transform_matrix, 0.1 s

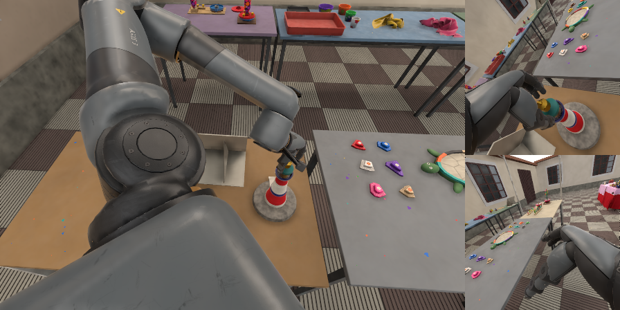R 422 -349 373, 47 58 -67, 81 -58 6, 96, tips 17 -13 122, 29 106 123, 6 107 125, -18 107 121. L 437 280 264, 1 -1 -100, -98 -18 0, 52, tips 17 -12 124, 27 -81 125, 6 -81 124, -13 -40 64. Base. Head 56 52. Camera 92 63 777, 34 51 -79, 83 -55 0
right matrix: 0.359 0.809 0.466 0.422 0.569 -0.585 0.578 -0.349 0.740 0.058 -0.670 0.373; gripper: 0.096; thumb: 0.017 -0.013 0.122; index: 0.029 0.106 0.123; middle: 0.006 0.107 0.125; ring: -0.018 0.107 0.121
left matrix: 0.184 -0.983 0.006 0.437 -0.983 -0.184 -0.006 0.280 0.007 -0.004 -1.000 0.264; gripper: 0.052; thumb: 0.017 -0.012 0.124; index: 0.027 -0.081 0.125; middle: 0.006 -0.081 0.124; ring: -0.013 -0.040 0.064
base: 0.000 0.000 0.000
head: 0.986 0.908

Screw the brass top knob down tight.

left matrix: 0.186 -0.983 0.005 0.436 -0.983 -0.186 -0.006 0.280 0.007 -0.004 -1.000 0.264; gripper: 0.054; thumb: 0.017 -0.012 0.123; index: 0.026 -0.082 0.125; ring: -0.013 -0.040 0.067
base: 0.000 0.000 0.001
